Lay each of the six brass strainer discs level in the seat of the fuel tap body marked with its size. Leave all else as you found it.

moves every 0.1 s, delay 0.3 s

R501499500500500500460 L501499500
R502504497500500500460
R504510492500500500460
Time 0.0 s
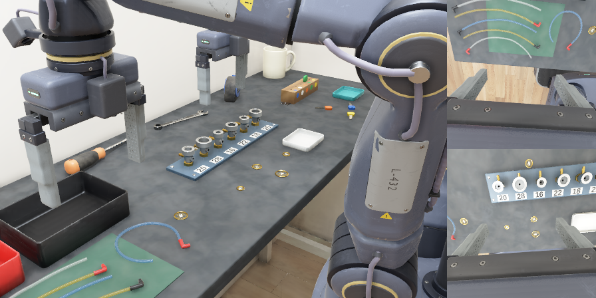C526 R502575465500600500559500581110e580523472 L466563360500600500559500581110e542519344

R506519485
R508527479500500500460 L502499500
R509533476500500500460
R509535474500500501460
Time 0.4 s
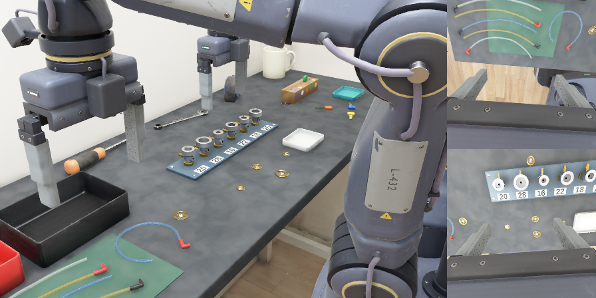C526 R503580461500600500559500581087e580523472 L466563360500600500559500581110e541519345

R509535475500500501466
R509536475
R508535477
R507532481
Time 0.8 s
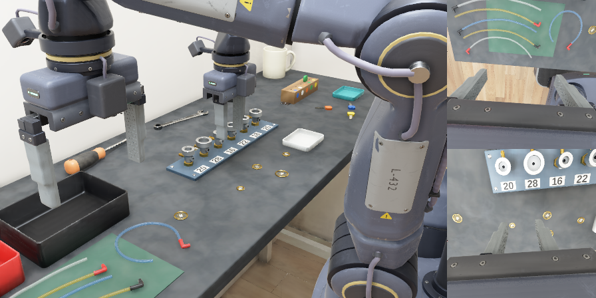C526 R506595450500600501559500581030e581522470 L466563360500600500559500581110e541519345

R505524487499500500500
R503515493
R502508497
R502502499
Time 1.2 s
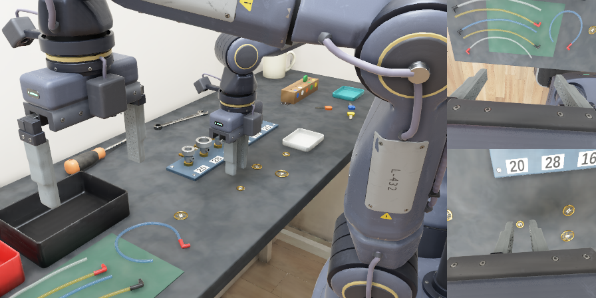C526 R508608442500600500559500581025e577523467 L466563360500600500559500581110e541519345

hold
hold
hold
hold
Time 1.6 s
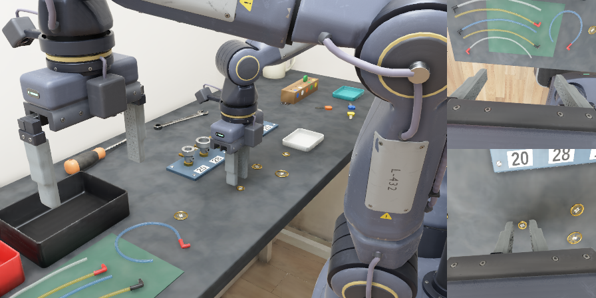C526 R509610441500600500559500581025e577523467 L466563360500600500559500581110e541519345

hold
R502499501
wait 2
R501500500
R501504500
R501508500
R502510501
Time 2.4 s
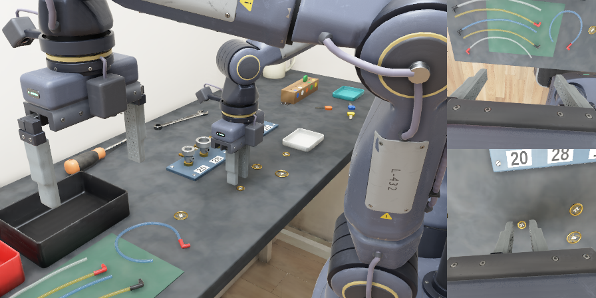C526 R509610441500600500559500581025e577523467 L466563360500600500559500581110e541519345

R501508501
R501505500
R501503500
hold
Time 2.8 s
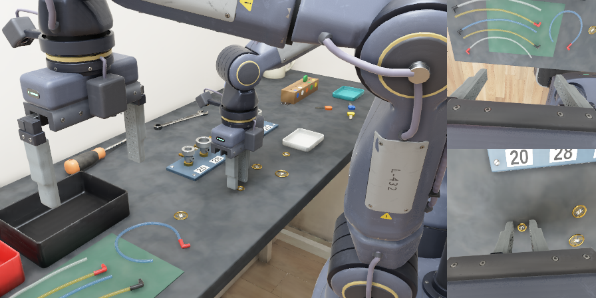C526 R509613441500600500559500581025e576523467 L466563360500600500559500581110e541519345

hold
R501500500500500500488
hold
hold
hold
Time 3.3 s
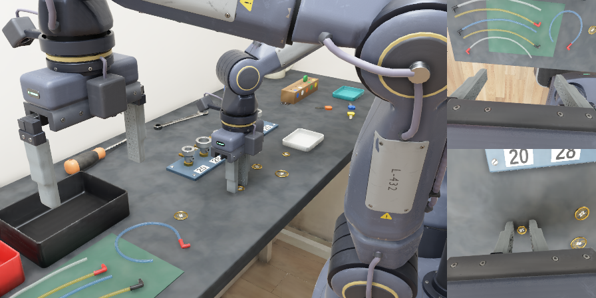C526 R509615441500600500559500581025e575524467 L466563360500600500559500581110e541519345

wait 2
R501495503
R500486507
R497478517501500502500
R493473530503500504500
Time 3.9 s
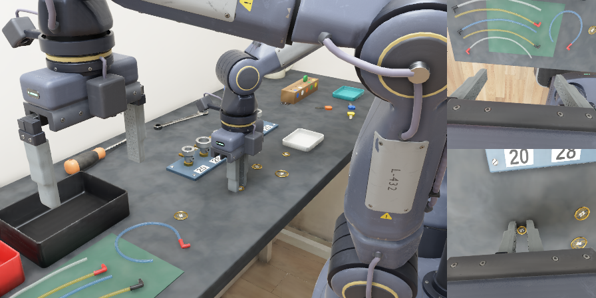C526 R509615442500600500559500581015e575524467 L466563360500600500559500581110e541519345

R490473541504500505500
R488475547504500506500
R488479549504500506500
R488482550504500506500
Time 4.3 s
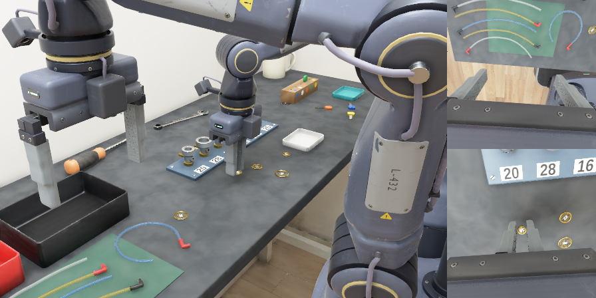C526 R507607449498600502559500581015e579522469 L466563360500600500559500581110e541519345

R488487549505500506500
R489493544505500506500
R492498535504500505500
R496503520
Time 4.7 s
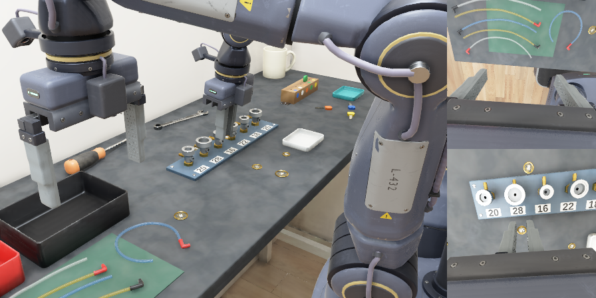C526 R501597472488599508559500581015e584522475 L466563360500600500559500581110e541519345

R499504509
R500502503
hold
hold
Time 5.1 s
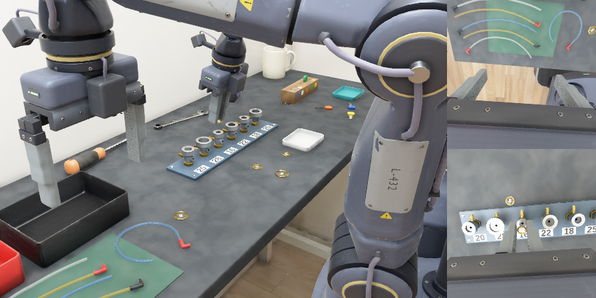C526 R497597485483598512559500581015e584523478 L466563360500600500559500581110e542519345

hold
R501507499
R501513498
R501513498
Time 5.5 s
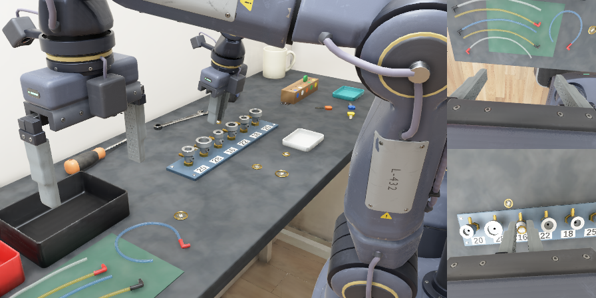C526 R497597485483598513559500581015e584523478 L466563360500600500559500581110e542519344

R501508499
R501504500
R502502500
hold
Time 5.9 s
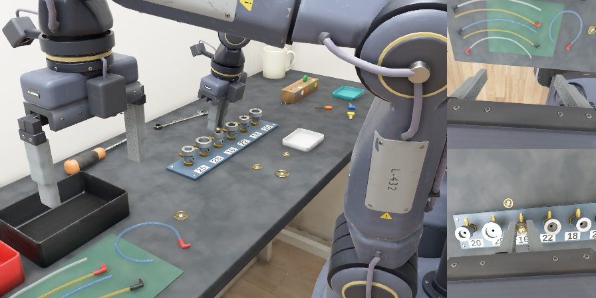C526 R497602484483598513559500581015e583523478 L466563360500600500559500581110e542519345

hold
R502500499
hold
hold
hold
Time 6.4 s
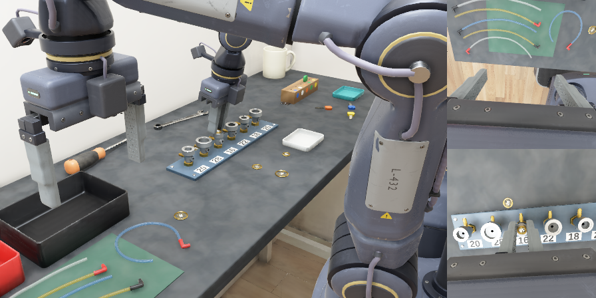C526 R497603484483598513559500581015e583523478 L466563360500600500559500581110e542519345

R502500500500500500510
hold
hold
hold
hold
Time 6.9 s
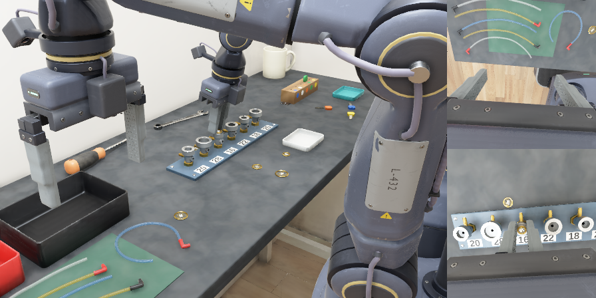C526 R498603484483598513559500581015e583523478 L466563360500600500559500581110e542519345

hold
hold
hold
R504494496500500500506
R509488491499500500500
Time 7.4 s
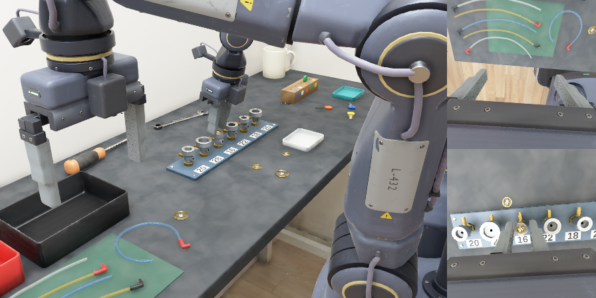C526 R498603484483598513559500581025e583523478 L466563360500600500559500581110e542519345

R519489481497500497500
R528497473496500494500
R533506468495500493500
R533512469494500492500
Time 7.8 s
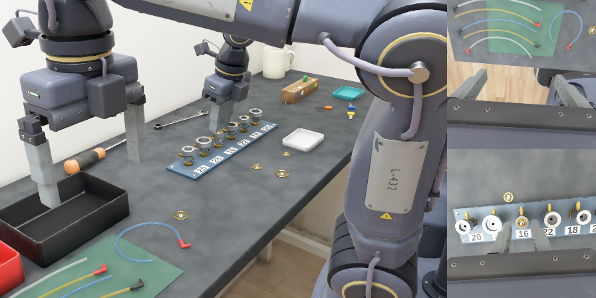C526 R502600480485598511559500581031e586522477 L466563360500600500559500581110e542519344

R529516473494500492500
R524519478495500492500
R515517487496500495500
R508512494
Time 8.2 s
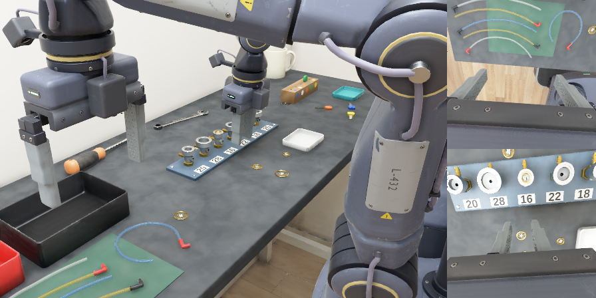C526 R514604467496600503559500581031e590520476 L466563360500600500559500581110e541519345

hold
hold
hold
R501500500
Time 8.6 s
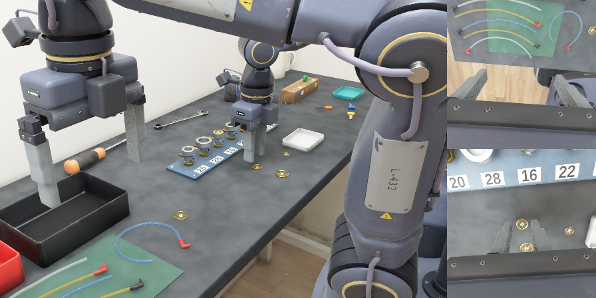C526 R519610463500600500559500581031e590520476 L466563360500600500559500581110e541519345

R501501500
R501505500
R501510501
R501510501
R501508501
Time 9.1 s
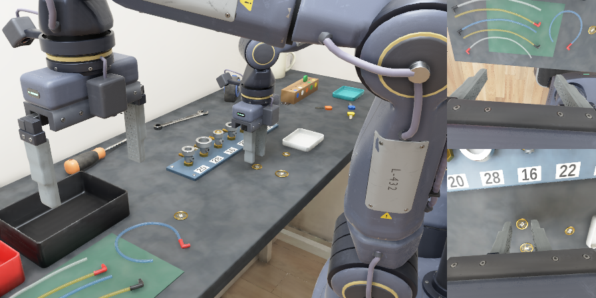C526 R518610463500600500559500581031e589520476 L466563360500600500559500581110e541519345

R501505500
R501503500
R501501500
hold
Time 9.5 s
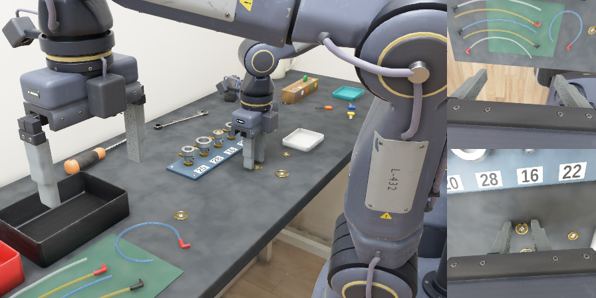C526 R518614464500600500559500581031e588521476 L466563360500600500559500581110e541519345

hold
R501500500500500500488
hold
hold
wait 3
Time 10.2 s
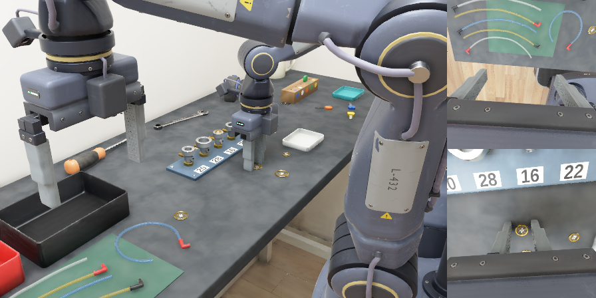C526 R518615464500600500559500581027e587521476 L466563360500600500559500581110e541519345

R500495502
R499487507500500500497
R495478517501500502500
R488472529503500504500
R484471540504500505500
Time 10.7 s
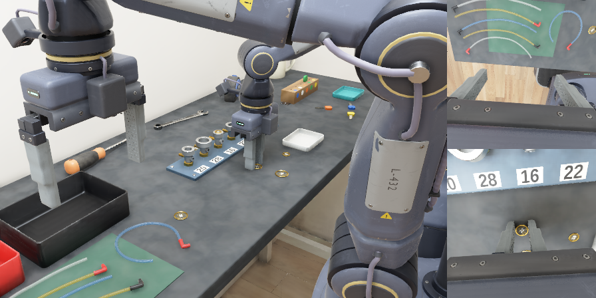C526 R518614464500600500559500581021e587521476 L466563360500600500559500581110e541519345

R482474544504500505500
R482478545504500506500
R483484541504500506500
R487491533504500505500
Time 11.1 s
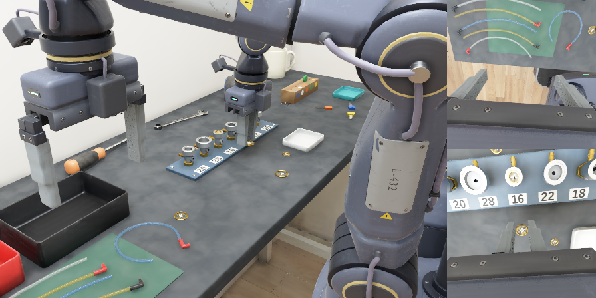C526 R513604475496600503559500581021e590521478 L466563360500600500559500581110e541519345

R493499520
R497503510
hold
hold
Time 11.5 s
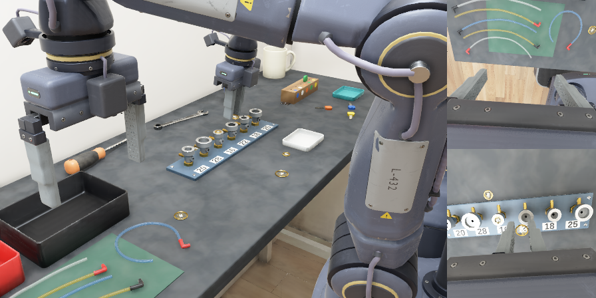C526 R506597493488599508559500581021e589522480 L466563360500600500559500581110e542519345

hold
hold
R501506500
R501513500
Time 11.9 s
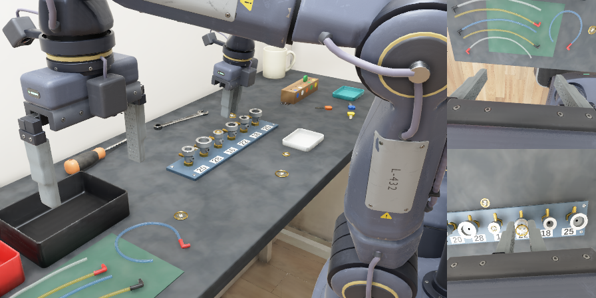C526 R505598495488599509559500581021e589523481 L466563360500600500559500581110e542519344

R500512500
R501508500
R501504500
hold
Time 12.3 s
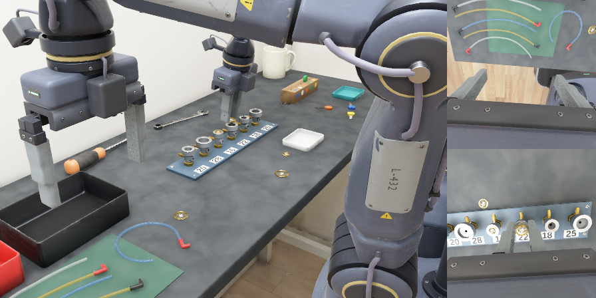C526 R505602495488599509559500581021e587523481 L466563360500600500559500581110e542519345

R501500500
hold
R502500500
R503500499
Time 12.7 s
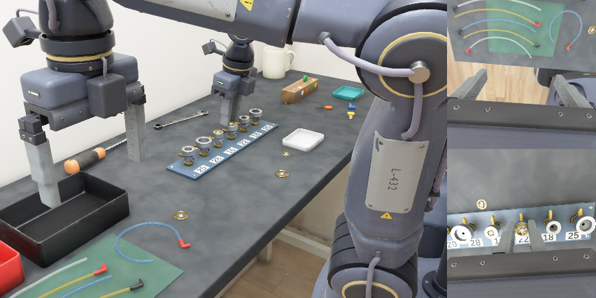C526 R505603495488599509559500581021e587523482 L466563360500600500559500581110e542519345

hold
hold
hold
R501500500500500500510
hold
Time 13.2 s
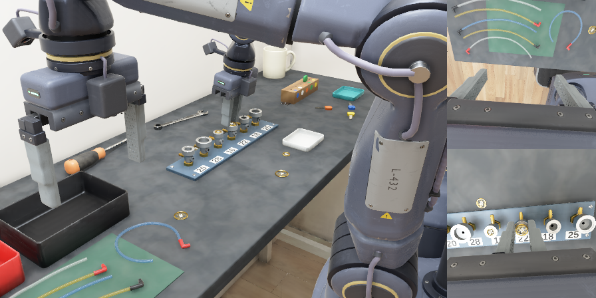C526 R505603495488599509559500581021e588523481 L466563360500600500559500581110e542519345

hold
hold
hold
hold
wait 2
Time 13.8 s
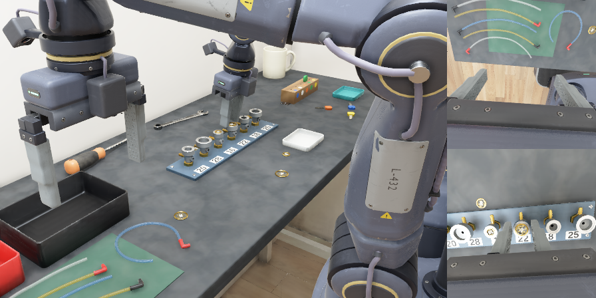C526 R505603495488599509559500581031e587523482 L466563360500600500559500581110e542519345

R505492495500500500506
R509485488
R518487474499500499500
R525493462497500497500
R529501457497500495500
R530506456497500495500
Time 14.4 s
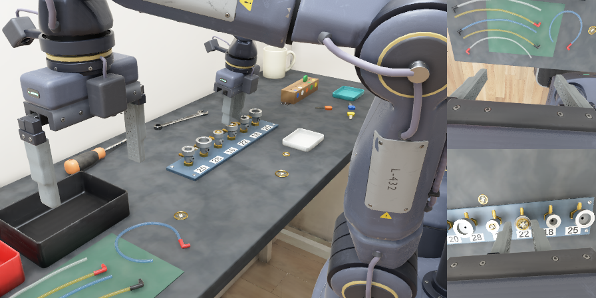C526 R508599491488599509559500581037e592521480 L466563360500600500559500581110e542519344

R531510455497500496500
R530513456496500496500
R527516461496500495500
R521516470497500496500
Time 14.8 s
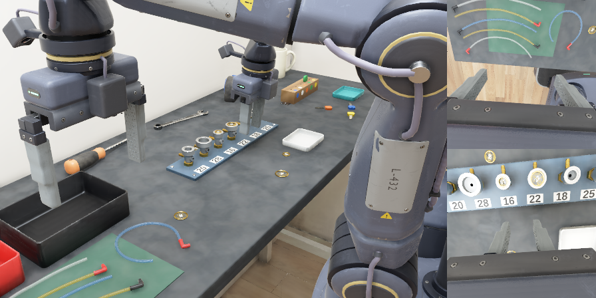C526 R519600473494600505559499581037e599519476 L466563360500600500559500581110e541519345

R515515479498500497500
R508511489
R504506496
hold
